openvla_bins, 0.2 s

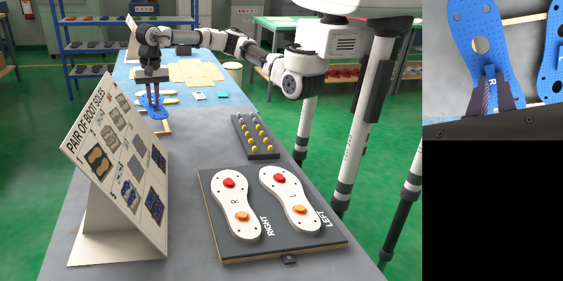R -203 -138 1102, -2 88 48, -94 14 -30, 13. Base. Camera 510, 2 -88 -48

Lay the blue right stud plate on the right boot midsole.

156 128 108 129 107 115 0 128 128 128
